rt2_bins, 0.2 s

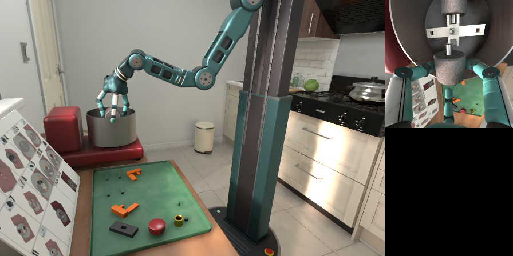R 554 -216 201, 17 -4 -99, -69 71 -14, 71, tips 0 -37 152, 37 21 156, -45 26 153. Base. Camera 824 664 445, -58 -75 -31, -80 60 4

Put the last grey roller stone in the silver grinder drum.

0 128 128 108 128 128 128 159 128 128 128 128 128 128 128 128 128 128 128 128
